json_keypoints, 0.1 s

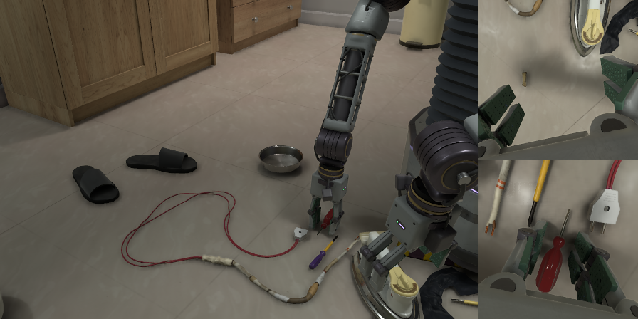R 436 -244 22, 7 4 -100, 48 -88 0, 43. L 600 135 244, -2 -18 -98, -100 8 0, 112. Camera 1084 489 756, -41 -77 -49, -88 48 -2
{"right": {"points": [427.0, -248.3, 141.9, 420.8, -215.8, 22.3, 450.8, -271.2, 22.3]}, "left": {"points": [602.7, 156.6, 362.6, 534.7, 141.0, 244.7, 666.2, 129.9, 244.2]}}

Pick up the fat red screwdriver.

{"right": {"points": [426.9, -248.2, 141.9, 425.8, -224.9, 22.3, 445.8, -261.8, 22.3]}, "left": {"points": [602.6, 156.6, 362.7, 534.6, 141.0, 244.8, 666.2, 130.0, 244.3]}}
